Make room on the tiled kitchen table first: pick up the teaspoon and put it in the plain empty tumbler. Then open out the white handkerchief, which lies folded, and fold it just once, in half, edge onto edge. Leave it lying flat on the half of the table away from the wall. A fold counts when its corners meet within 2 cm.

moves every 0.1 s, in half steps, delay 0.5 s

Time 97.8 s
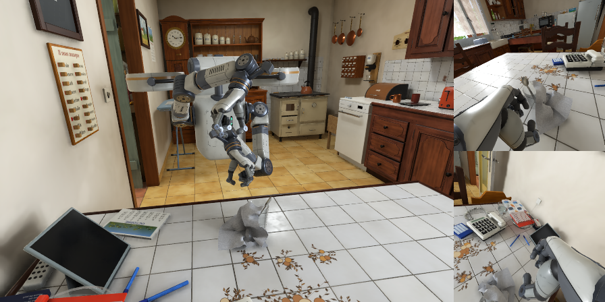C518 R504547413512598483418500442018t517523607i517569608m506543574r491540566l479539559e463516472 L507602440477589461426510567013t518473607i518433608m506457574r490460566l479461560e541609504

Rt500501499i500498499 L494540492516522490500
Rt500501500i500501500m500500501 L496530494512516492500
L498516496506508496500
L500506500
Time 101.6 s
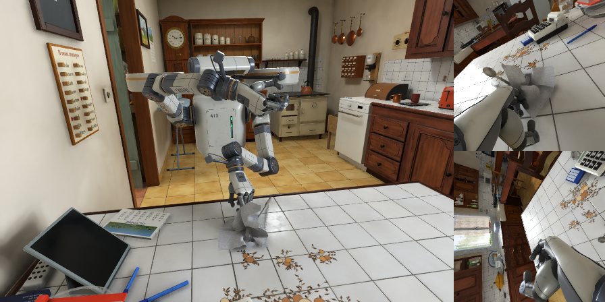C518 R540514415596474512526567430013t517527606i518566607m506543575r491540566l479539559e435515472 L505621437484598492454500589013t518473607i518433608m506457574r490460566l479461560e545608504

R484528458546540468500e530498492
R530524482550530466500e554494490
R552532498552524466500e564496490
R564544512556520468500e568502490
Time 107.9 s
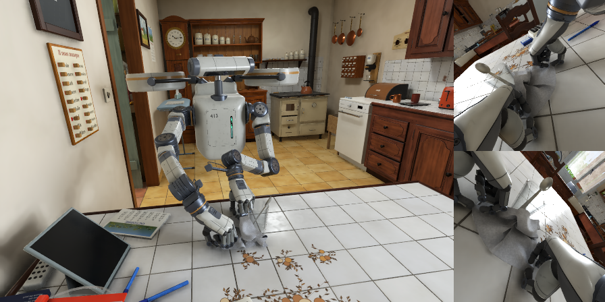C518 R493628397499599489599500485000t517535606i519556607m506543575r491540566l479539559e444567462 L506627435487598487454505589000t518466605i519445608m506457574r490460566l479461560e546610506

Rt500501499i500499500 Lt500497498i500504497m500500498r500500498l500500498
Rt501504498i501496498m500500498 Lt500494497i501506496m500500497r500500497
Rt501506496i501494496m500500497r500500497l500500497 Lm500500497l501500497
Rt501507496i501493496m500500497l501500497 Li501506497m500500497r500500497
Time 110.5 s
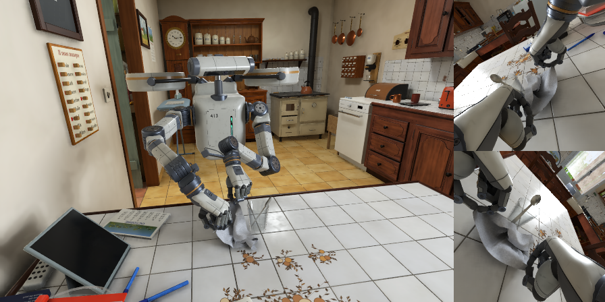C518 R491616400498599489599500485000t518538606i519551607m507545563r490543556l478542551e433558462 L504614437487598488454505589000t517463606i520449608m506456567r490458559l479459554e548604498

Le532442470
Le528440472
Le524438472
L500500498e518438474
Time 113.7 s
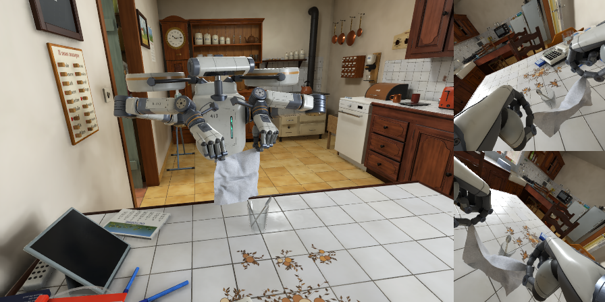C518 R497573435520598495553485416000t518538606i519551607m507545562r490543556l478542551e407530477 L532572453482597485468509594000t517463606i520449608m506456567r490458559l479459554e596542506

R576500524504522492500e590486479 L584502497498508500500t501493497i502507496r500499498
R578502518504518492500e590490485 L582502497498506500500l500500499
R580500510502512494500e586494489 L582500501498506500500m500500499
R578500504502506498500e584498495 L580500502498506500500
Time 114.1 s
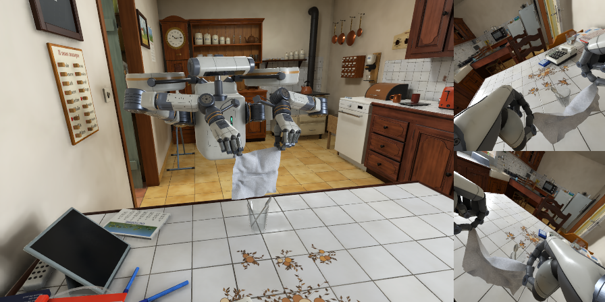C518 R512573443526596494533485407000t518538606i519551607m507545562r490543556l478542551e423524471 L551571452480597484474511596000t517463606i519450608m506455566r490458558l478459553e604547527

R578500500e580502500 L580502500498506500500t501494497
R580500498e578506504 L582502499498506500500i501505496
R580500496498500498500e576518504 L582500497498504500500i502506496
R578498496e574534502 L580500498498504500500t501493497i502507495
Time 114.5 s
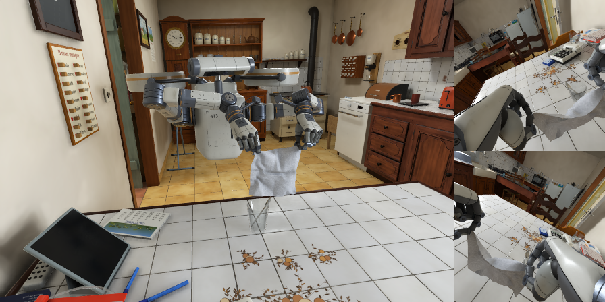C518 R530573447529595492520486403000t518538606i519551607m507545562r490543556l478542551e442521467 L568571452478596484479512597000t518463606i519450608m506455563r490457556l478458551e606549541

R576500498e572546502 L578500498
R566500498e564536508 L568502500
R552500498 L552502500
R530500498 L530500500t501494498i501506496
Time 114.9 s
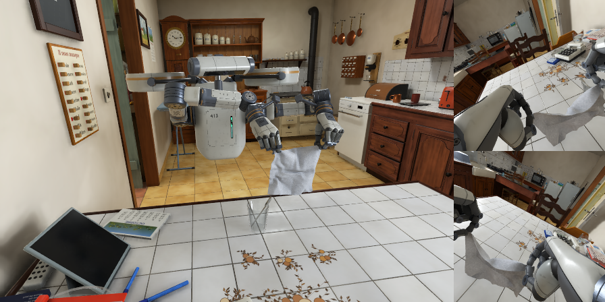C518 R547573446529595492519486403000t518538606i519551607m507545562r490543556l478542551e460523468 L586571452477596483483513598000t518463606i521450608m506455563r490457556l478459551e605550547

Lt501496498i501504497
Lt501497499i501504498m500500502r500500501l501500501
Lm500501503r500501502
Ll501501502
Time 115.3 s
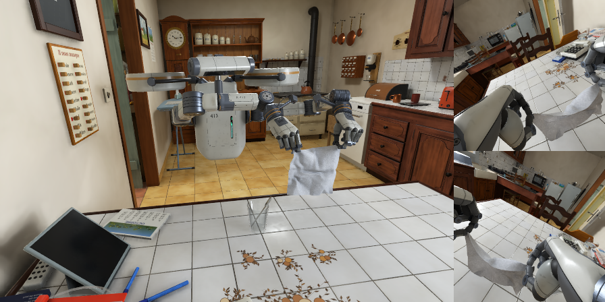C518 R561573446529595492519486403000t518538606i519551607m507545562r490543556l478542551e473530469 L601572451476596483484514598000t517463606i519450608m506455563r490457556l478459551e605550547

hold
Lm500500501r500500501
hold
Lm500500501
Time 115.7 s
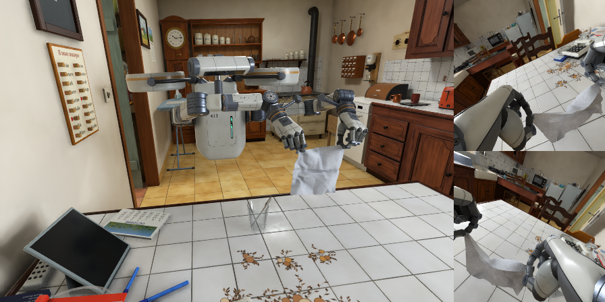C518 R563573446530595492519486403000t518538606i519551607m507545562r490543556l478542551e474530470 L602571451477596483484514598000t517463606i520450608m506455565r490458557l479459552e605550547

hold
hold
hold
R502502478498502500500 L504504478498500500500
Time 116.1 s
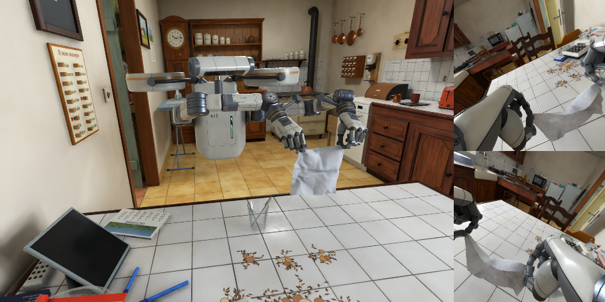C518 R563573446530595492519486403000t518538606i519551607m507545562r490543556l478542551e474530470 L602571451477596483484514598000t517463606i520450608m506456566r490458559l479460553e605550547

R506504454494502498500 L508506454496498500500
R508508432492502496500 L512510432492498498500
R508508422490500494500e506534492 L516510422490498498500
R509510416488500494500e510538494 L515510418490496498500
R509510414486502494500 L515512416488496498500t501495498i501505497
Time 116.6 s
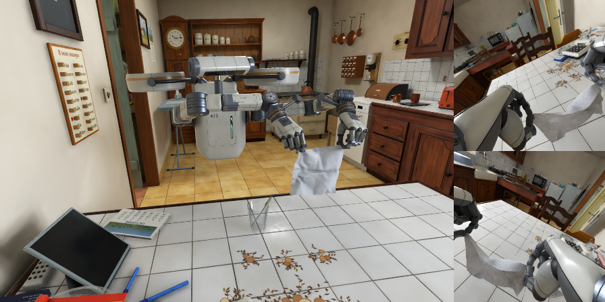C518 R563573444530595491518485403000t518538606i519551607m507545562r490543556l478542551e475531470 L602571449477595482484515598000t517463606i520450608m506456567r490458559l479460553e605550546

R509510414486502494500 L515512416488496496500i501505496m500500499r500500499l500499499
R508514422488502494500 L516514422488496498500t501494497i501506496m500499498r500499498
R504526460490502496500 L508524460490498498500m500500497l500499498
R500540502492502498500e492532494 L502538504492498498500t501493497i499507495m500499498r499499498
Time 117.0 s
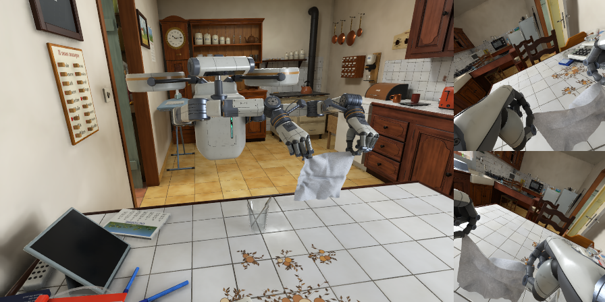C518 R565574427533593485517478404000t518538606i519551607m507545562r490543556l478542551e476537468 L605574433477594476482520596000t517463606i520450608m506456567r490458559l479460553e606550533

R496542538494500498500e476540484 L498542538t501494497i497505496m500500498
R494540556e472534484 L494540556t501497498i497503497m500500499
R492536562e480522488 L492536564t501497499m500500501r500501501l500501501
R492538564e486530494 L492538566m500500503r500501502e504496538
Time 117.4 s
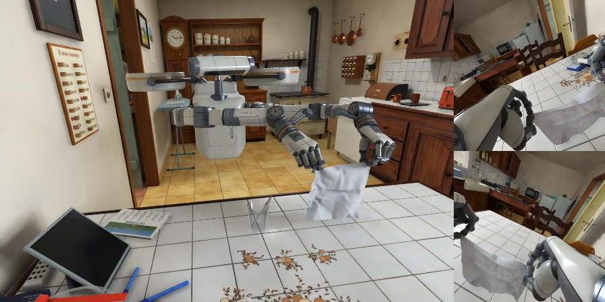C518 R566578412536590476515469406000t518538606i519551607m507545562r490543556l478542551e480543469 L608577418479592468481528594000t517463606i523450608m506455565r490457557l478458552e603551522

R492542560504500500500e492542496 L492540562502500502500l501501502
R492548556506500502500e496540500 L492546558504502502500
R494552552508498504500e500530502 L492550552506502500500r500500501
R496556548510498504500e498536504 L492556548508502500500m500501501
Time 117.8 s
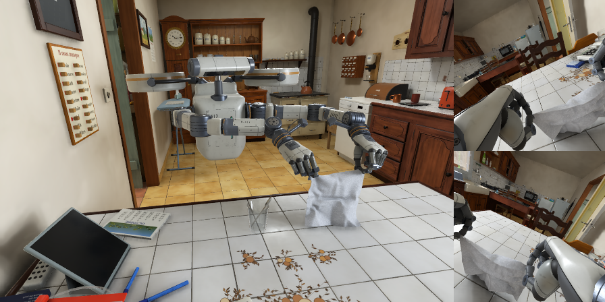C518 R565587423537589474515467407000t518538606i519551607m507545562r490543556l478542551e475550466 L607586428480592466480530593000t518462606i520451607m506455563r490457557l478459551e606552534

R494556544510498504500e498544506 L494556546508502502500
R494556544510498504500e500544508 L494554546508504502500
R494552544510498506500e500548512 L494552546508504502500
R496548544510498506500e502544514 L494548544508502502500
